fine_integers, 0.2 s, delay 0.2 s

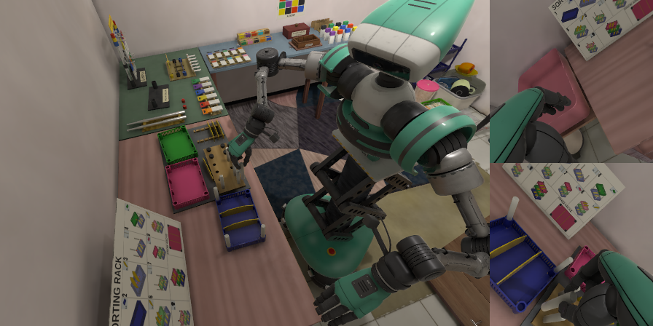R 494 -106 181, 0 0 -100, 98 18 0, 4, tips 15 33 124, 17 58 126, 7 46 62, -10 43 56, -22 41 51. L 426 419 236, 0 -1 -100, -100 1 0, 96, tips 15 12 123, 21 -106 124, 4 -106 125, -13 -107 122, -28 -104 102. Base. Camera 668 486 907, -20 -62 -76, -94 35 -4
49425,-10618,18121,20082,24136,-70,391,1545,3277,12403,1658,5784,12572,664,4551,6247,-1037,4330,5565,-2185,4143,5075,42589,41859,23575,22095,-22235,37,9600,1505,1201,12308,2110,-10567,12423,401,-10621,12530,-1254,-10690,12154,-2814,-10438,10222,0,0,0

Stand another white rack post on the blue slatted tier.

48223,-7913,13118,20188,24049,-73,0,1686,4249,12113,1784,4795,12249,662,4470,6317,-1061,4364,5539,-2143,4139,5075,42592,41845,23571,22093,-22235,40,9600,1504,1199,12309,2111,-10567,12423,401,-10620,12530,-1254,-10691,12154,-2815,-10437,10222,5,15,1
